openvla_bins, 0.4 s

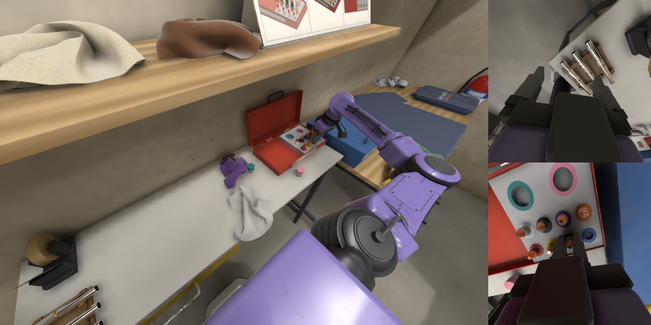R 338 -112 784, -12 51 85, 86 -38 34, 16. L -465 366 255, 1 67 74, 21 -73 66, 94. Base. Head -38 48. Camera 556, 0 -67 -74

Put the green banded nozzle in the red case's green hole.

128 127 127 129 128 128 84 128 128 128 128 128 128 255 128 128 128 128 128
